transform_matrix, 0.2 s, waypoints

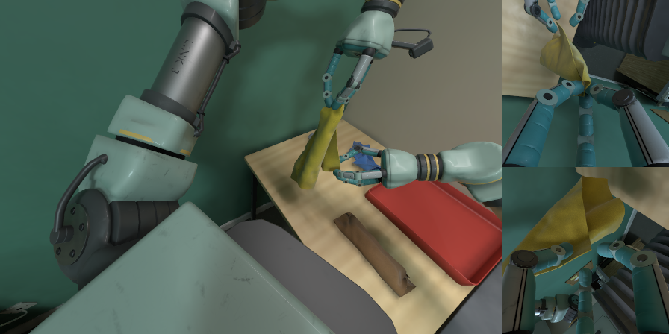R 463 43 230, -26 84 -47, -76 -48 -44, 36, tips 0 -26 146, 22 13 147, -22 13 147. L 476 127 395, -42 -2 -91, -76 -54 36, 1, tips 0 7 148, 8 -5 148, -7 -3 148. Base. Camera 86 49 591, 49 41 -77, 64 -77 0
right matrix: 0.600 -0.755 -0.263 0.463 -0.236 -0.481 0.844 0.043 -0.764 -0.445 -0.467 0.230; gripper: 0.036; thumb: 0.000 -0.026 0.146; index: 0.022 0.013 0.147; middle: -0.022 0.013 0.147
left matrix: 0.497 -0.761 -0.417 0.476 -0.842 -0.538 -0.022 0.127 -0.208 0.363 -0.909 0.395; gripper: 0.001; thumb: 0.000 0.007 0.148; index: 0.008 -0.005 0.148; middle: -0.007 -0.003 0.148
base: 0.000 0.000 0.000

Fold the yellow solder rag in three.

right matrix: 0.600 -0.756 -0.262 0.461 -0.236 -0.481 0.845 0.052 -0.764 -0.445 -0.467 0.226; thumb: 0.000 -0.026 0.147; index: 0.023 0.013 0.147; middle: -0.022 0.013 0.146
left matrix: 0.497 -0.761 -0.417 0.476 -0.843 -0.538 -0.022 0.127 -0.208 0.363 -0.908 0.395; gripper: 0.002; thumb: 0.000 -0.006 0.141; index: -0.009 0.005 0.138; middle: 0.009 0.005 0.138
